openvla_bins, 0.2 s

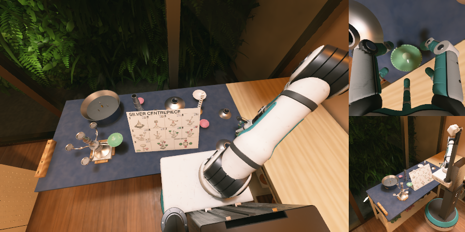R 475 121 904, -1 53 85, 100 -5 4, 99, tips 0 -58 146, 55 -18 146, 34 46 146, -34 47 146, -55 -18 147. Base. Camera 896, 0 -53 -85

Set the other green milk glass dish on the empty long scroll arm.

129 129 129 128 128 128 160 128 128 128 128 128 128 128 128 128 128 128 128 128 128 128 128 128 128
